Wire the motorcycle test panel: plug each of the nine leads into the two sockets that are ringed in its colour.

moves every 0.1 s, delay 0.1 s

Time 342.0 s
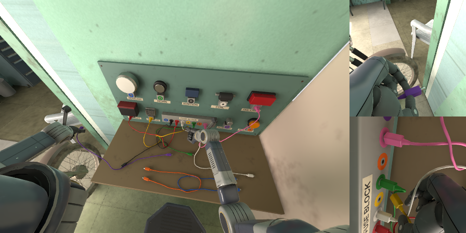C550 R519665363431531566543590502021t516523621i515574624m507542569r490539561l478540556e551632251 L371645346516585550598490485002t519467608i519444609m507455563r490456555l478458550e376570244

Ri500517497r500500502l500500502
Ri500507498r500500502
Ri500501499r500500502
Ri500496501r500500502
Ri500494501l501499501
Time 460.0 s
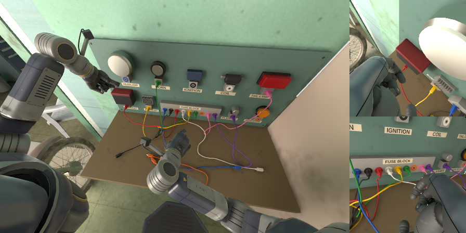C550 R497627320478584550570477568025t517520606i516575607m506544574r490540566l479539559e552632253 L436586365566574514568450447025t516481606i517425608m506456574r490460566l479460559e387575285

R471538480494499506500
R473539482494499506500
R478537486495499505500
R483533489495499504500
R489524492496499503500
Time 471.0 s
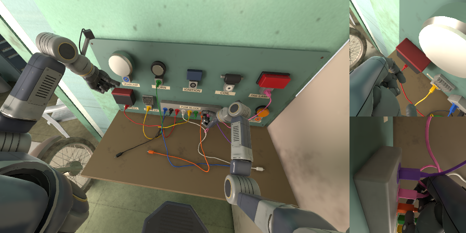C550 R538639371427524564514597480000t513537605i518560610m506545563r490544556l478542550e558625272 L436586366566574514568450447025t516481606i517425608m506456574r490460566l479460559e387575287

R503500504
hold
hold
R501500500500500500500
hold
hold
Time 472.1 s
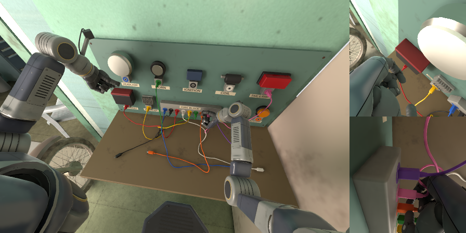C550 R537639370427524564514597479000t514537605i518560610m506545563r490544556l478542550e557625270 L436586365566574514568450447025t516481606i517425608m506456574r490460566l479460559e387575285

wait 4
Ri507470474
Rt506519487i505476481m500499502r500499502l500499501
Rt504502498i501495493m500499506r500499503l501499503
Rt502488500i498512497m500499510r500497508l501499505
R501499499t502482501i498516498m500500507r500498505l501499505
Rt501481502i497517500m500500506r500499504l500499503
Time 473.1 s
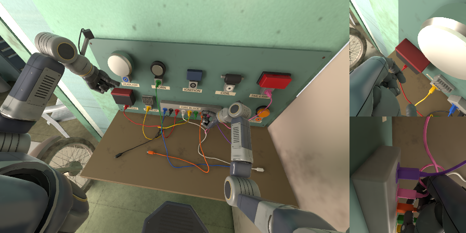C550 R537639370427524564514597479002t516535604i518561607m506544568r490542559l478541553e557625270 L436586365566574514568450447025t516481606i517425608m506456574r490460566l479460559e387575285

Rt500490501i498511500r500500502l500500502
Rt500498500i500502500r500500502l500500502
Rt500501500i500498500r500500502
R502500499r500500502
R503499498501500500500l500500501
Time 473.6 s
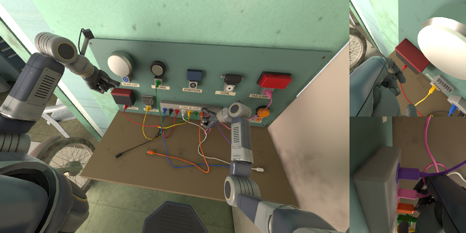C550 R537639370427524564514597479026t516519606i516576607m506544574r490541565l478540558e557625270 L436586365566574514568450447025t516481606i517425608m506456574r490460566l479460559e387575285

R503497492503499500500
R503496484505498499500
R505493475508497498500l501499501
R505489469510495496500
R504484464509493492500
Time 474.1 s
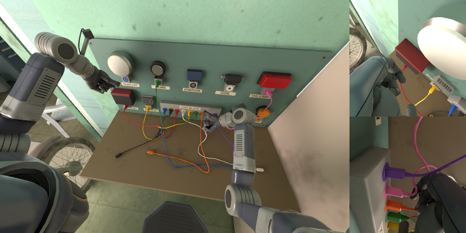C550 R539636362425520563517598489025t517519606i516575607m506544574r490541566l478539559e557628263 L436586365566574514568450447025t516481606i517425608m506456574r490460566l479460559e387575285

R502480461507491487500
R498478460504489483500
R493478460502487480500
R488481464503485479500
R484486469505482480500
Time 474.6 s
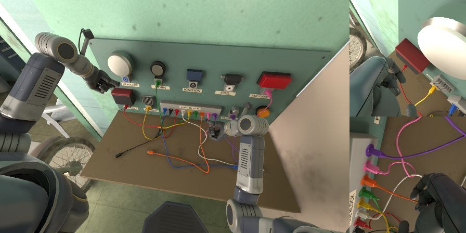C550 R538626341422537551545589505025t517519606i516575607m506544574r490541566l479539559e557632253 L436586365566574514568450447025t516481606i517425608m506456574r490460566l479460559e387575285

R480491476508480482500
R476496482510478484500
R471499486510477485500
R468502489510477486500
R465504492510477486500
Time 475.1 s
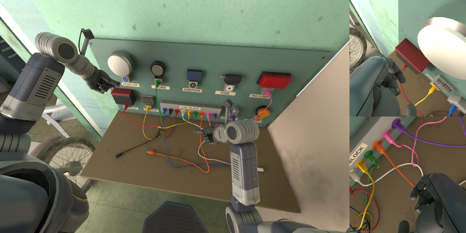C550 R524624330422556528562567540025t517519606i516575607m506544574r490541566l479539559e556633250 L436586365566574514568450447025t516481606i517425608m506456574r490460566l479460559e387575285

R463506495511477486500
R460507497511477486500
R458508497511478486500
R456508499511478486500
R455509500511477486500
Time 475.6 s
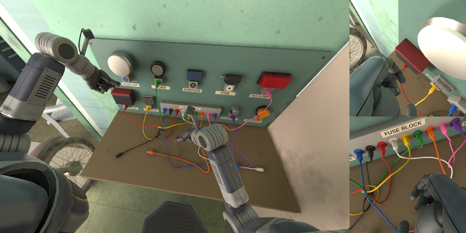C550 R503629327432573508552539576025t517519606i516575607m506544574r490541566l479539559e555633250 L436586365566574514568450447025t516481606i517425608m506456574r490460566l479460559e387575285

R453509500510478488500
R451509500509478491500
R450508501508479495500
R448508501507479498500e493492521
R448509501506479500500
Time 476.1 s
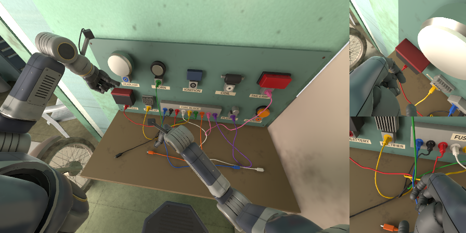C550 R476634327445584496520517596025t517519606i516575607m506544574r490541566l479539559e551630259 L436586365566574514568450447025t516481606i517425608m506456574r490460566l479460559e387575285

R448509500506479501500
R448511499506478502500
R448514498506477502500
R451519496506476502500
R455523494506475502500
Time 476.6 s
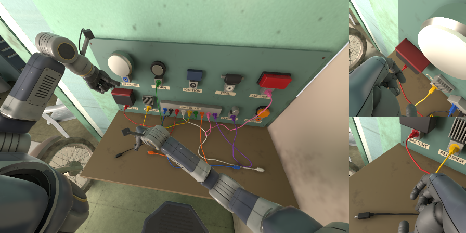C550 R448641326450585483477506597025t517519606i516575607m506544574r490541566l479539559e545624270 L436586365566574514568450447025t516481606i517425608m506456574r490460566l479460559e387575285

R462525493505477502500
R471525493505480502500
R482520494504485502500
R490513496502491502500
R496506498501496501500
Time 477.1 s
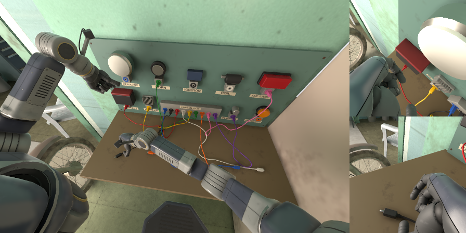C550 R431654323456586473444497582025t517519606i516575607m506544574r490541566l479539559e538619277 L436586365566574514568450447025t516481606i517425608m506456574r490460566l479460559e387575285

hold
hold
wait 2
R501499498
hold
hold
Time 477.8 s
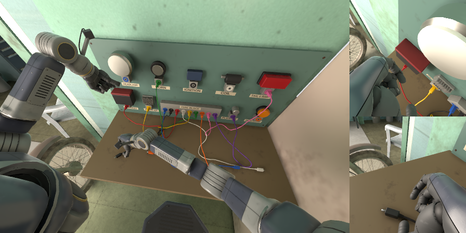C550 R431655322457586472442497581025t517519606i516575607m506544574r490541566l479539559e537618277 L436586365566574514568450447025t516481606i517425608m506456574r490460566l479460559e387575285

hold
R497503497t500504500i500495500
R494507495
R492511493500499500500
R492514493t500502500i500496500
R494513494i500496500
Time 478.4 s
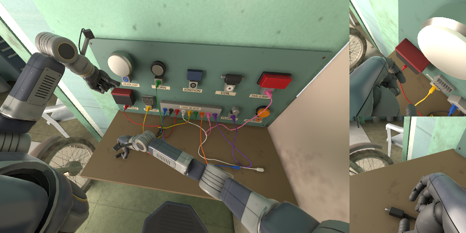C550 R428658321457586472441497581020t517522606i517570607m506544574r490541566l479539559e535618277 L436586365566574514568450447025t516481606i517425608m506456574r490460566l479460559e387575285

R498510497t500502500i500496500
R499507498t501503500i501495500
R500505499t501504500
R501502499t501504500i501496500
Rt500503500i500496500
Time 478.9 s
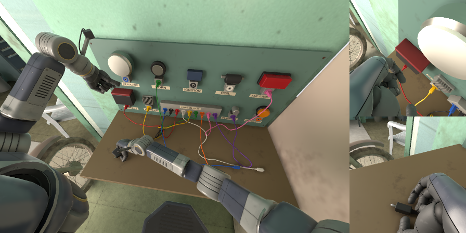C550 R426664320457586472441497581013t517526606i518564607m506544574r490541566l479539559e533618276 L436586365566574514568450447025t516481606i517425608m506456574r490460566l479460559e387575285

R501500499t500503500i500496500
Rt500503500i500496500
Rt500504500i501495500
Rt500504500
Rt499504500i500495500
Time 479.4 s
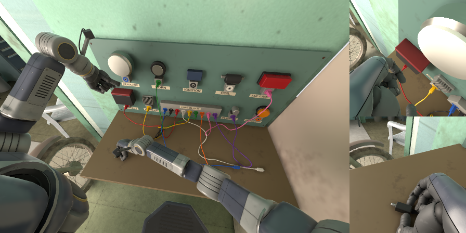C550 R426664320457586472441497581005t518531606i518559608m506544574r490541566l479539559e533618276 L436586365566574514568450447025t516481606i517425608m506456574r490460566l479460559e387575285

Rt500505498i501495498
Rt501517491i503484490m500500497r500500498l500500498
Rt503527482i506475480r500500497l501500497
Rt503525484i505477482m500500497
Rt503525483m500500497r500500497l501501497
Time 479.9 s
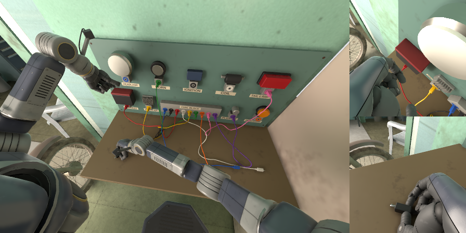C550 R426664320457586472441497581002t518533607i519557608m506544572r490541564l479539558e533618276 L436586365566574514568450447025t516481606i517425608m506456574r490460566l479460559e387575285

Rt504529479i507473477m500500497r500500497
R501498499t504530477i507472475m500500497l500500498
R501496499m500500497r500500497l500500498
R502489499499500500500t504528479i507473477m500500497l500500498
R505482500498500499500t503524483i506475481m500500497r500501497l500501498
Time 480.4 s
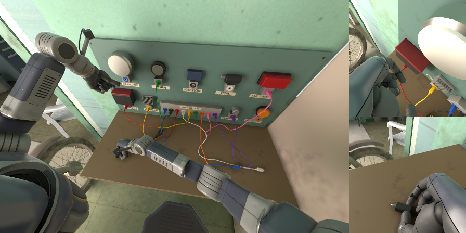C550 R426664320457586472441497581001t518534607i518558609m506544568r490540560l479540554e534618276 L436586365566574514568450447025t516481606i517425608m506456574r490460566l479460559e387575285

R511474502495500497500t502520486i505479484m500500497r500501497l500501498e505493511
R518468503492500494500t501516489i504482488m500500497l500501498
R526465505488500492500t501516490i504483489m500500497r500501498l500501498
R532464505485500490500t501519487i504480486m500501498
R536463505484500489500t501522485i505478483r500501499
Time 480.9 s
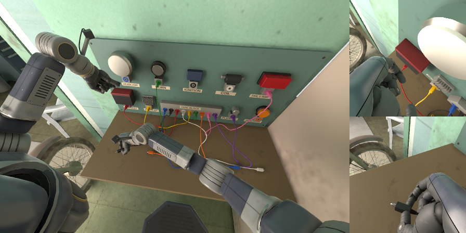C550 R434650321464585462442512581002t519534607i518557609m507544563r490541556l478541551e536614281 L436586365566574514568450447025t516481606i517425608m506456574r490460566l479460559e387575285

R538463504484501489500t502525483i506476481m500501500r499502499
R539464503484504490500t503527480i506474478
R540465501484508493500t504529477i507472475
R542466499486514495500
R543466498487519497500e522502503
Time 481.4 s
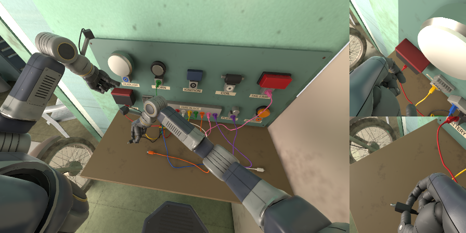C550 R454631323474576440452544576002t518534607i518557609m506545562r490543555l478542550e541608289 L436586365566574514568450447025t516481606i517425608m506456574r490460566l479460559e387575285

R543468498488523499500
R544469498488525499500
R544471499488526499500
R544472500488526499500
R544474503488525499500e525497503
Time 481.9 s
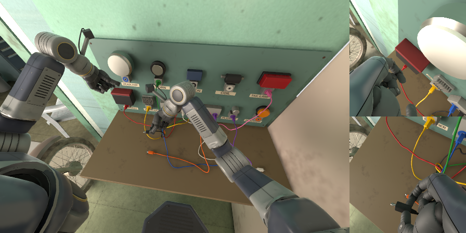C550 R476613323450563441487562577002t519535607i518558609m506545562r490543555l478542550e552611288 L436586365566574514568450447025t516481606i517425608m506456574r490460566l479460559e387575285

R543475506489525500500e535489507
R541477509489526500500e539485508
R538480512489526500500e537483507
R534484514490525501500t503527479i507472476e533485504
R528487515492525503500t502524483i506475480m500500499l500501500e530487500
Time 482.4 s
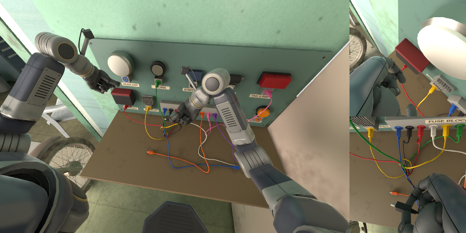C550 R497600328425553460522577560002t519535607i518558609m506545562r490543555l478542550e569606290 L436586365566574514568450447025t516481606i517425608m506456574r490460566l479460559e387575285

R522491515493526504500t501520487i505478484m500501498r500501498l500501499e530489497
R518493514494527505500t501516490i504482488e530489495
R515494513495527505500t500514491i503484489m500501500r500500499e523493494
R514495513495526505500m500499501r500500501l501500501e511500494
R512496515495527506500e503505495
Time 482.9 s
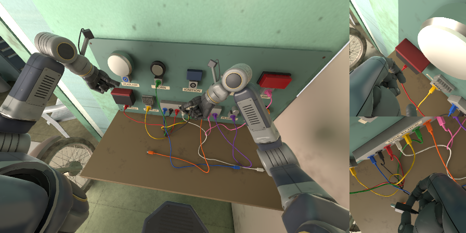C550 R508595338410544495540585534003t518534607i518557609m506546560r490544554l478543549e584601289 L436586365566574514568450447025t516481606i517425608m506456574r490460566l479460559e386575285

R511496515496527506500
R510496516496527506500
R509496517496527506500
R508497517496526505500
R508497518496524505500
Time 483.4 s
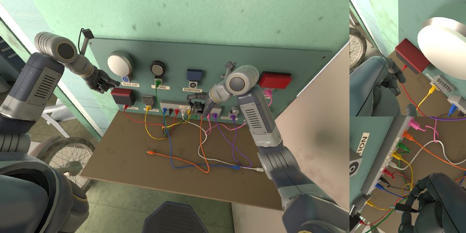C550 R514593349414535538540592506002t517534606i519557609m507545561r490544555l478543550e584603287 L436586365566574514568450447025t516481606i517425608m506456574r490460566l479460559e387575285

R507498518497519504500
R505498517498514503500
R504499513499508502500
R503499508499504501500
R502499503
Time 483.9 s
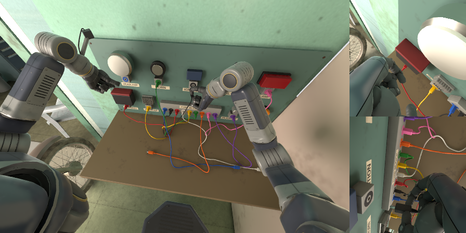C550 R517592359428533561533594489002t517534606i519557609m507545561r490544555l478543550e580602289 L436586365566574514568450447025t516481606i517425608m506456574r490460566l479460559e387575285

hold
hold
R502499504499500500500
R503499510497500501500t502514493m500500501r500499500l500499501
R504498515495499501500
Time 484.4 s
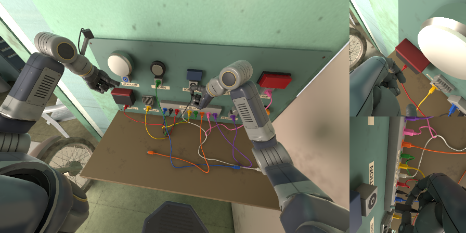C550 R518592361429533562533594487002t517534606i519557609m507545561r490544555l478543550e580601290 L436586365566574514568450447025t516481606i517425608m506456574r490460566l479460559e387575285

R504498516495499501500
R504498513
R502499508499500500500
R502499505
R502499503500501500500
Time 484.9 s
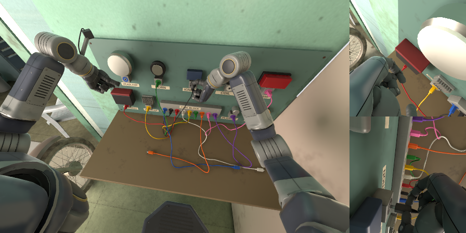C550 R519592369428536559532593481002t518534607i520557609m506545562r490543556l478542551e578596294 L436586365566574514568450447025t516481606i517425608m506456574r490460566l479460559e387575285

R502499502500501500500t503516491i503483488
Rt503519489i503480485
R502499501t504522486i504478482
Rt505525484i506476480
Rt505527481i506474477
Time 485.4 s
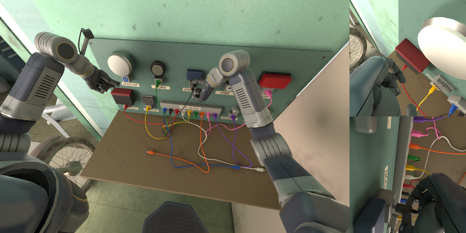C550 R519592370428537559532593481002t517534607i519557609m506545562r490543556l478542551e578596295 L436586365566574514568450447025t516481606i517425608m506456574r490460566l479460559e387575285

Rt506529478i507472474
hold
hold
R502499501499500500500t505529479
R503499504
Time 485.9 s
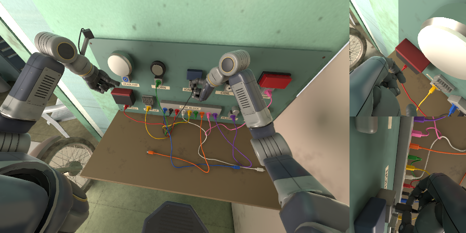C550 R519592370428537559532593481002t517535606i519558609m506545562r490543556l478542551e578595295 L436586365566574514568450447025t516481606i517425608m506456574r490460566l479460559e387575285

R504499508499501501500
R504499511499501501500
R504499511
R504499509
Rt508526481i508469473
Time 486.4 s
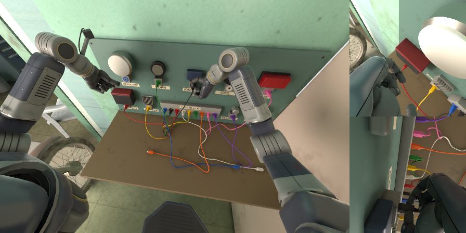C550 R519591373428538558531592478001t514537606i518560609m506545562r490543556l478542551e577593298 L436586366566574514568450447025t516481606i517425608m506456574r490460566l479460559e387575286

Rt508526479i508469474
R504499505
R503499503
hold
hold
